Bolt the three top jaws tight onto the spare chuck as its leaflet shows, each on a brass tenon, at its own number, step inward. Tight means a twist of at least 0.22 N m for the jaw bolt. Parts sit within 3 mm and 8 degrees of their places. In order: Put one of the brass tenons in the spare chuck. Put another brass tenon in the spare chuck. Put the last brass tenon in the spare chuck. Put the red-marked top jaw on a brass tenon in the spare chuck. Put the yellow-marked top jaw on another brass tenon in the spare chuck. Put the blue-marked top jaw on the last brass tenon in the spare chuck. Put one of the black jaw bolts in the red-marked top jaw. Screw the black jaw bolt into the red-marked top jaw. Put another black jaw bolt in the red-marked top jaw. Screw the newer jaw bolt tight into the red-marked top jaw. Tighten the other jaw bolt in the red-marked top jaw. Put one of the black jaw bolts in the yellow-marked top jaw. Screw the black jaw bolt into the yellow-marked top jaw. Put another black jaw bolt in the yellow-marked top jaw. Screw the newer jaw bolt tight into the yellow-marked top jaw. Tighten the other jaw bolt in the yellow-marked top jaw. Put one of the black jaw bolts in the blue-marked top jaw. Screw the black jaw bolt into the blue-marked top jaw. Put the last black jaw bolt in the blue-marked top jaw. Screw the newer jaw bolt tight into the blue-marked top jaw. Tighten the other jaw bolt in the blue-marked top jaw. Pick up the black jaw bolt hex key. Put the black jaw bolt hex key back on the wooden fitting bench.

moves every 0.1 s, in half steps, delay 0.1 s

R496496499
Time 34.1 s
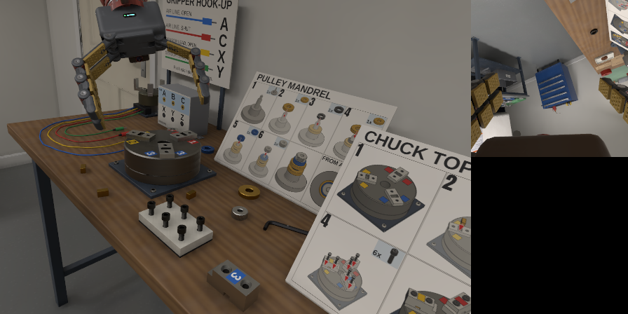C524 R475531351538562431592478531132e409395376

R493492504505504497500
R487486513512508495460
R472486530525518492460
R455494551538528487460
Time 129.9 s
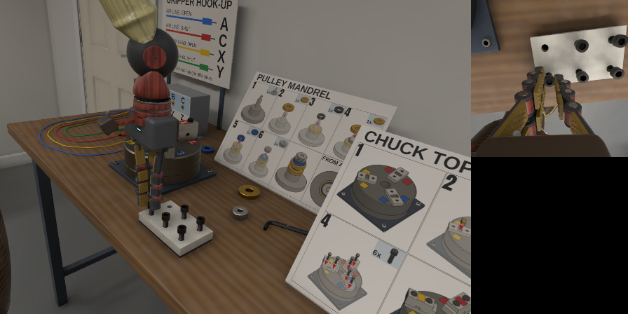C524 R467586383500600500567500425014e410430365

R498420508
R498398518500494502500
R498398534500462502500
R500416549500428502500
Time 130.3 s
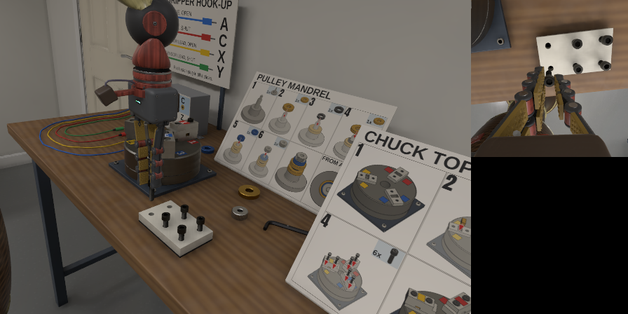C524 R467571385501600500568500427014e401424363

R501434562500408502500
R502444570500402500500
R500454576502402500500
R497460580502402500500
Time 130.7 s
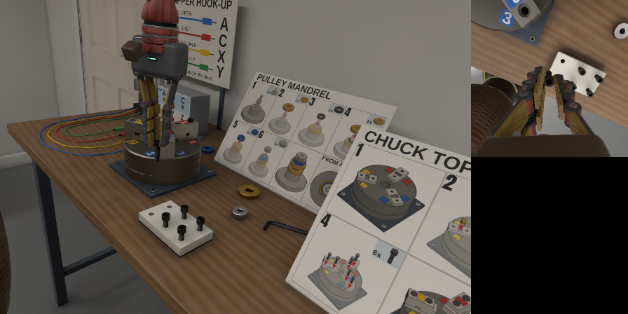C524 R468556398501600499598499480014e394420365

R499468582502402500500
R498474584502404500500
R500480586502404500500
R500480586502402500500
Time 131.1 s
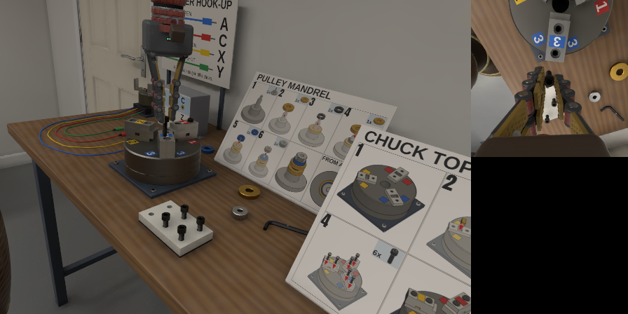C524 R468549416500600499586500551014e395420370

R498480584502402500500
R498482584502404500500
R498486584502406500500
R499496580502408500500
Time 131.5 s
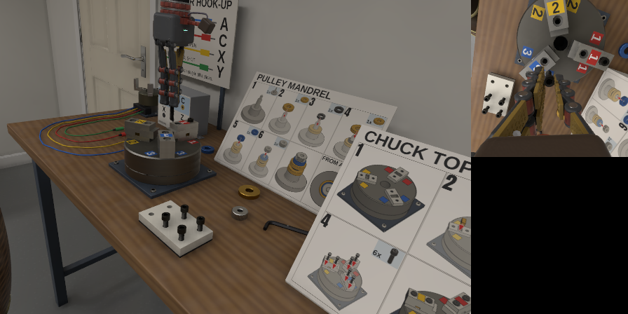C524 R468545437500600499521501598014e399423381

R499514564502418500500
R498528543502434500500
R498528518502454500500
R497520503502470499500
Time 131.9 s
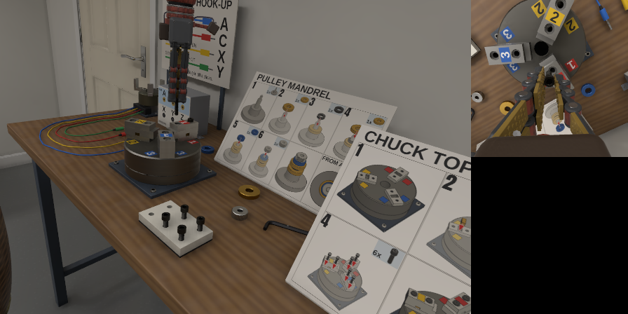C524 R468549449500600499470501595014e402427387

R497508497502484499500
hold
R498498500
hold
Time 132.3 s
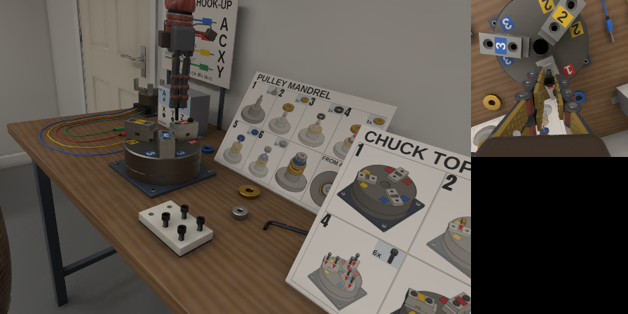C524 R468552450500600500456500590014e403428388

hold
hold
R499498498
R500502500
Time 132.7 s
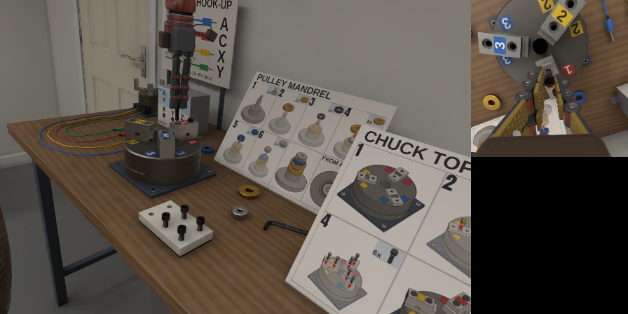C524 R468552450500600500457500590014e403428388

R502504500
R503506503
R502506500
R498508500
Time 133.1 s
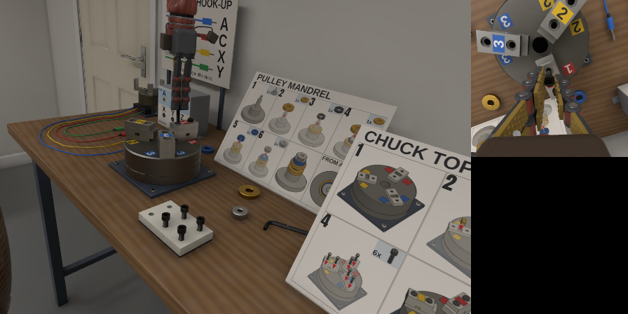C524 R469554451500600500457500590014e404429389

R497508497
R497508497
R498506500
R498508500
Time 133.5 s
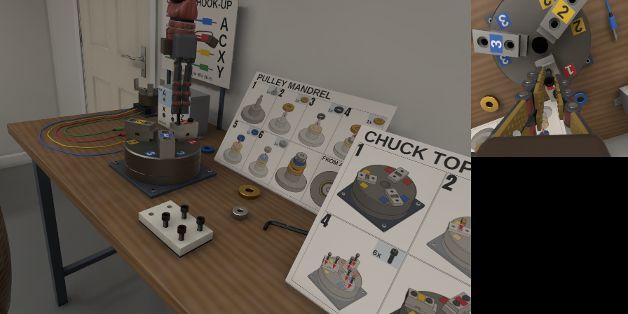C524 R469556451500600500457500590014e405430390

R498508500
R498506500
R498506500
R499508498
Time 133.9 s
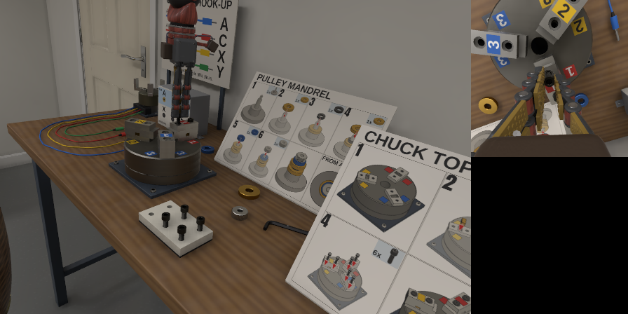C524 R469559451500600500457500590014e405431391

R499508498
R499508498
R498508500
R498508500
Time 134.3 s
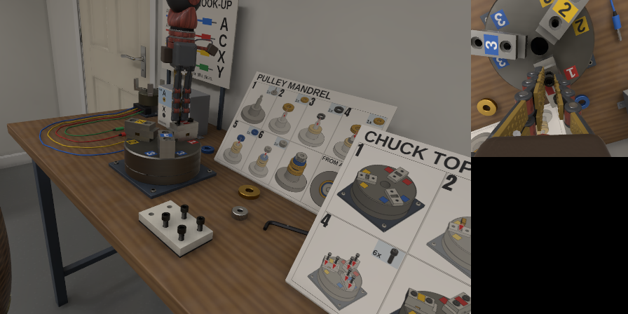C524 R469561450500600500457500590014e406432391

R498508500
R498508500
R498496500
hold
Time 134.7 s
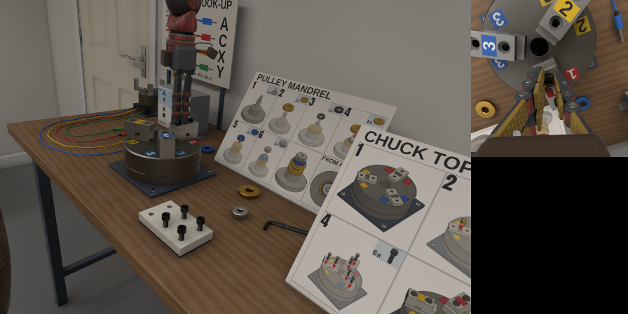C524 R469563450500600500457500590014e407432392

hold
hold
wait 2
R498496500500550498500
R498496500500598498500
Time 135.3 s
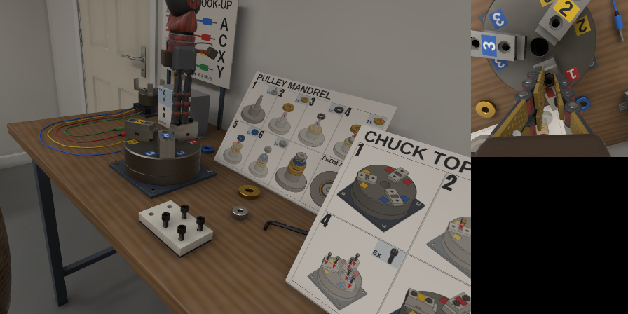C524 R469563450500600500457500590014e407432392

R500496500500616500500
R500496500500618500500
R500496500500618498500
R498498500500618498500
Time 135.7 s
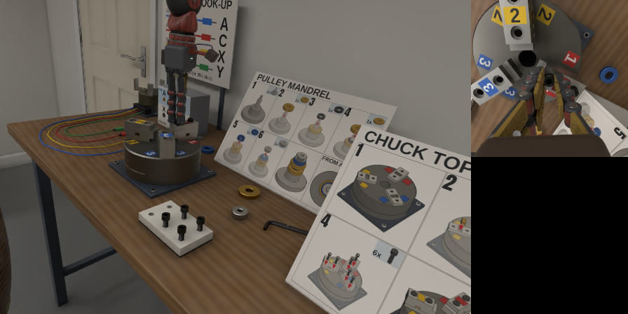C524 R469563450500600500534500594014e407432392

R498498500500620500500
R499498498500620500500
R499498498500618500500
R499498498500618500500
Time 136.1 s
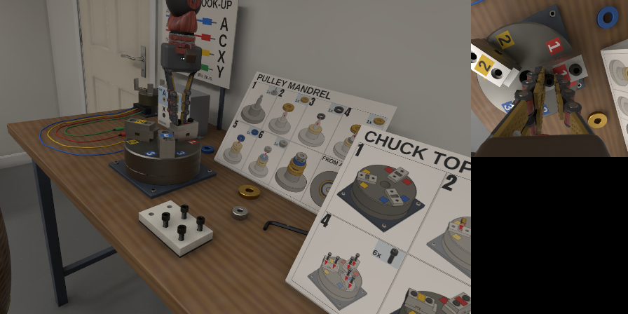C524 R469563450500600500594500533013e407432392

R499498498500618500500
R499498498500618500500
R499498498500618500500
R497498497500618500500
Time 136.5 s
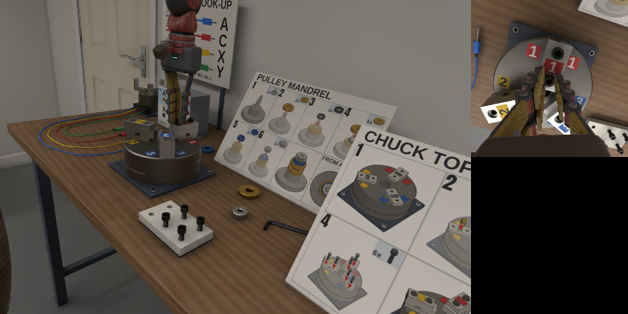C524 R469563450500600500586500448013e407432392

R497498497500618500500
R496498499500618500500
R496498499500616500500
R496498499500616500500
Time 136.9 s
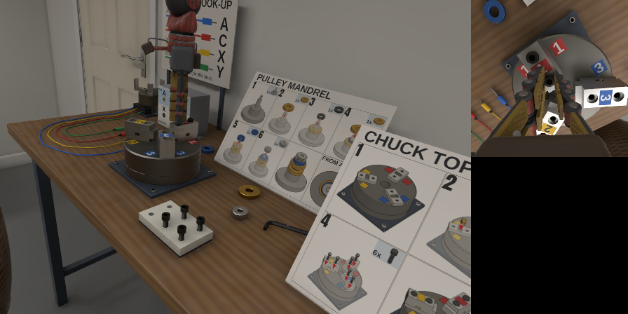C524 R469563450500600500514500401013e407432392

R496498499500618500500
R496498499500618500500
R496496499500618498500
R496494499500618498500
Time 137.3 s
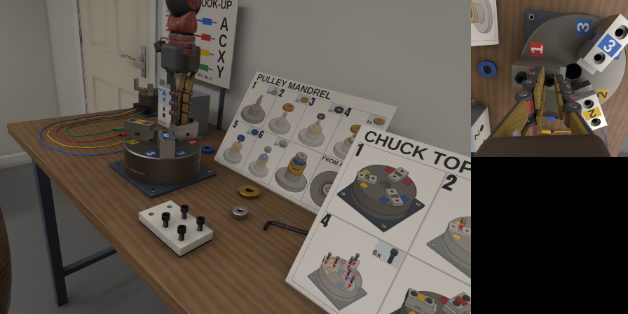C524 R469563450500600500433500426013e407432392

R496494501500618500500
R498492501500618500500
R498492501500616500500
R498490501500608498500
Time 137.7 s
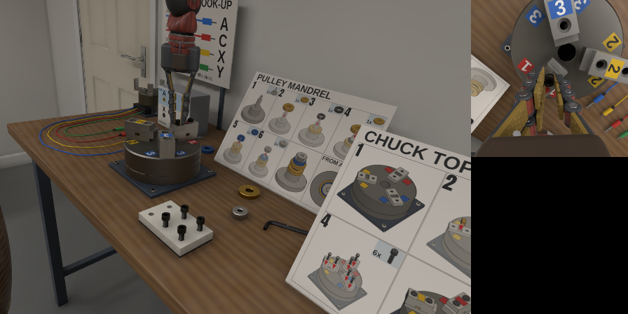C524 R469563450500600500400500506013e407432392

R498490500500568498500
R498490500500526498500
hold
hold
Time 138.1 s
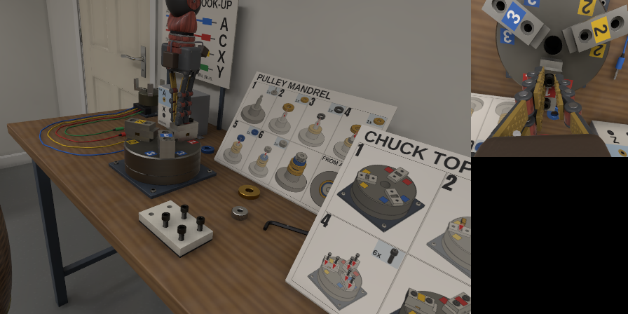C524 R469563450500600500416500555013e407432392

R498492500502496500510
R498496500502484500509
R498496500500446500500
R498496500500406500500
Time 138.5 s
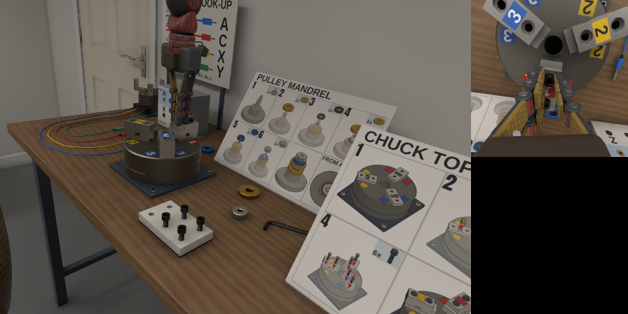C524 R469563450500600500411500546013e407432392

R498496500500386500500
R496498499500382500500
R497498497502382500500
R497496497502384500500
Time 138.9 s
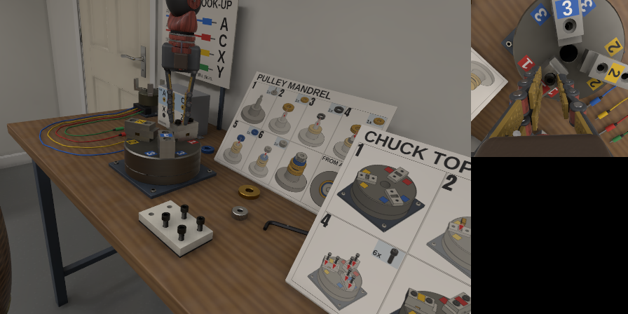C524 R469563451500600500403500475023e407432392

R497496497500384500500
R497498497500382500500
R499498498500382500500
R499498498500382500500
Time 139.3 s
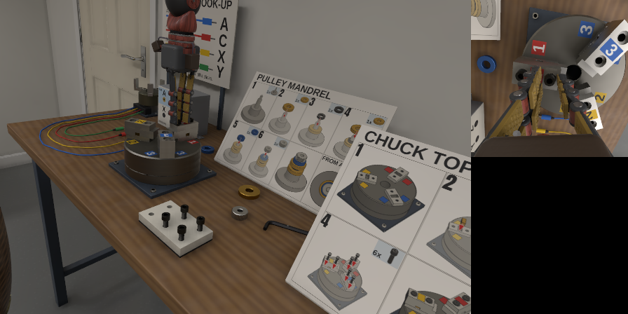C524 R469563450500600500457500410023e407432392

R499496498500382500500
R498496500500384500500
R498496500500384500500
R496496499500382500500
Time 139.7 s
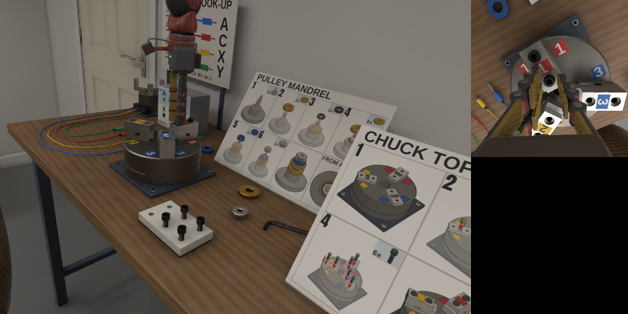C524 R469563450500600500543500409023e407432392

R498496500500382500500
R498496500500384500500
R498498500500384500500
R496496499500382500500
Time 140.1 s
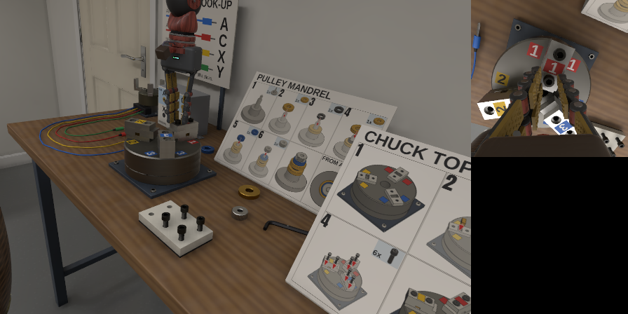C524 R469563450500600500597500475023e407432392

R496496499500382500500
R498496500500382500500
R498496500500382500500
R496496499500384500500
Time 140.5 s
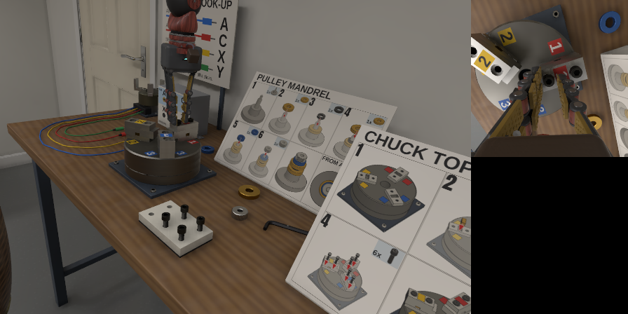C524 R469563450500600500581500559023e407433392

R496496499502384500500
R496496499502382500477
R496496499500382500500
R496498499500390500500
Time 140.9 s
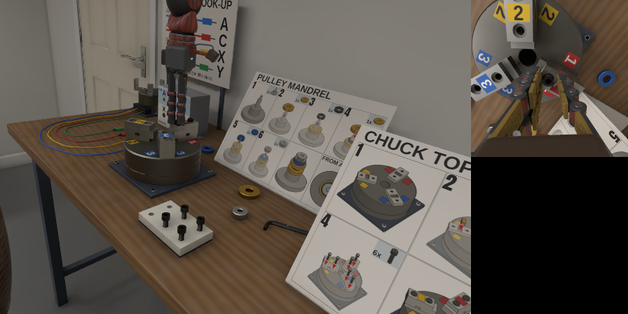C524 R469563451500600500494500600023e407432392

R498498500500432500500
R499496498500476500500
hold
hold
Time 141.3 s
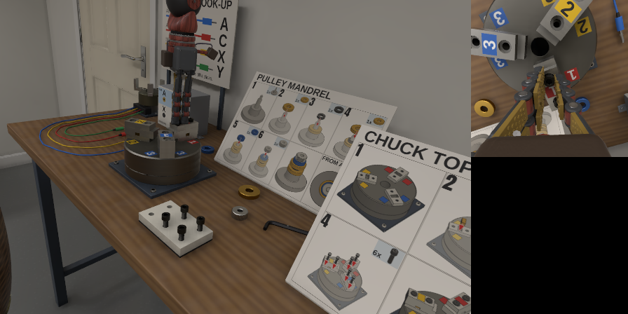C524 R469563450500600499454500589014e407433392

hold
hold
R498496500500550498500
R498496500500600498500
R498496500500618498500
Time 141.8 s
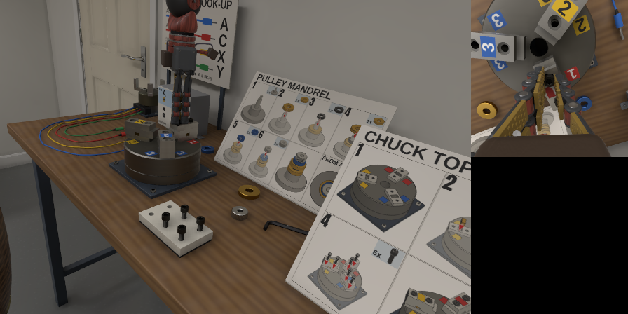C524 R469563450500600500468500595013e407432392

R498496500500620500500
R498496500500618500500
R498496500500618500500
R498496500500620500500
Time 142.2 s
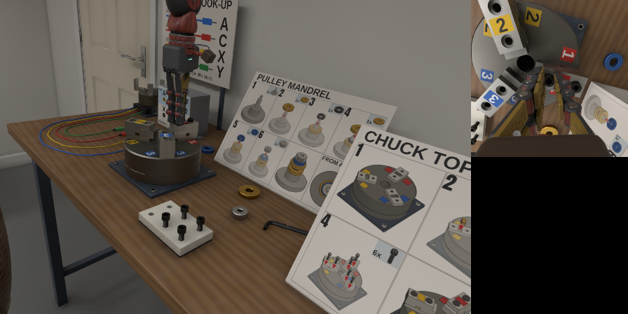C524 R469563450500600500553500585013e407433392

R498496500500620498500
R499496498500620498500
R499496498500620500500
R499496498500618500500
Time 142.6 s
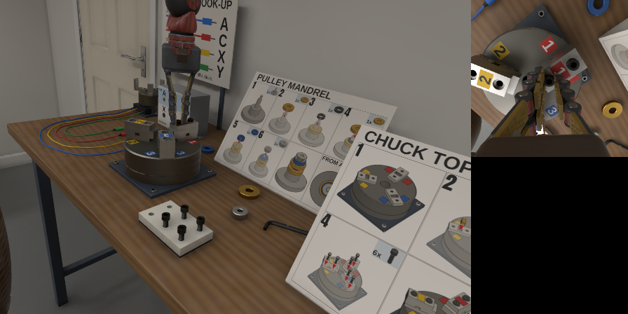C524 R469563450501600500599499511013e407432392

R499496498500618500500
R496496499500620500500
R496496499500620498500
R496496499500620498500
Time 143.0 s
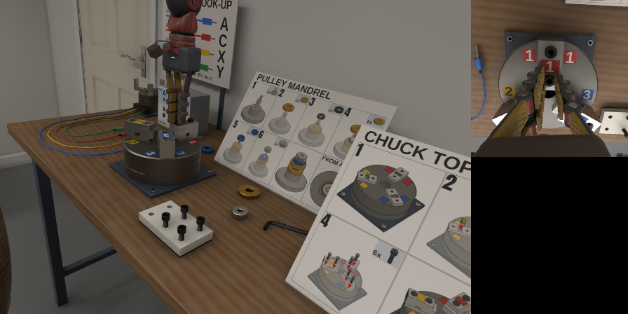C524 R469563450500600500571500429013e407433392

R496496499500620500500
R496496499500618500500
R496496499500618498500
R496496499500620498500
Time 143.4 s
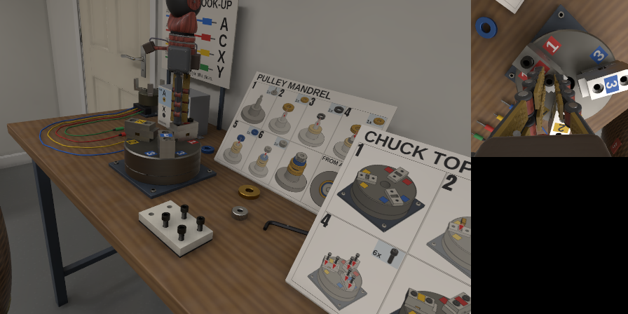C524 R469563450500600500489500401013e407432392

R496496499500620500500
R496496499500618500500
R496496499500618498510
R496496499500620498509
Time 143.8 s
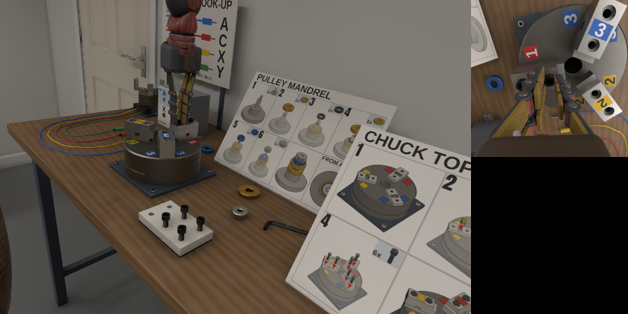C524 R469563450500600500416500446013e407432392

R498496500500604500500
R498496500500520500500
R496496499500430500500
R496496499500388500500
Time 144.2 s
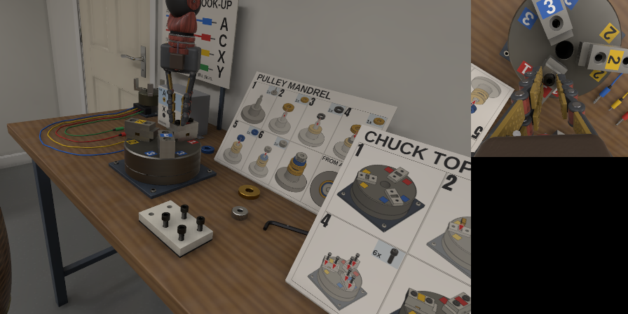C524 R469563450500600500400500502023e407432392

R499496498500380500500
R499498498500380500500
R499498498500382500500
R497496497500382500500
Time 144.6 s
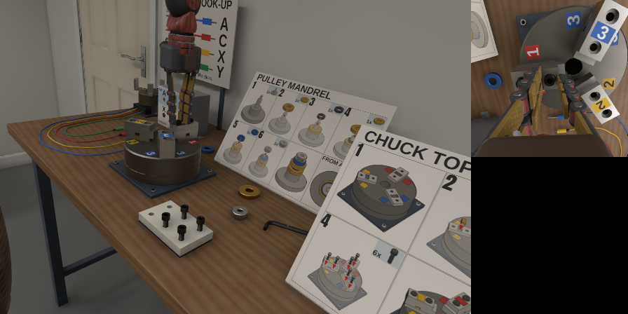C524 R469563450500600500433500425023e407432392

R499496498500380500500
R498496500500380500500
R498498500500380502500
R498498500500382502500
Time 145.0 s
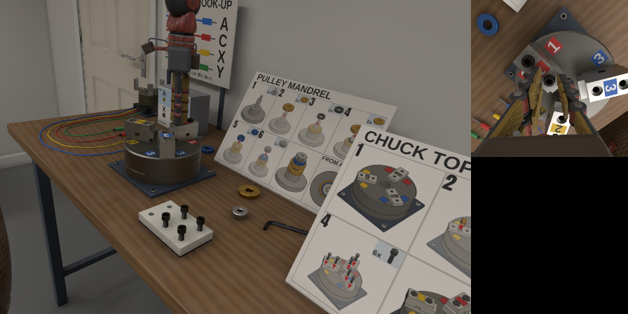C524 R469563450501600500516500401023e407432392

R498498500500382500500
R498496500500380500500
R497496497500380500500
R498496500500380500500
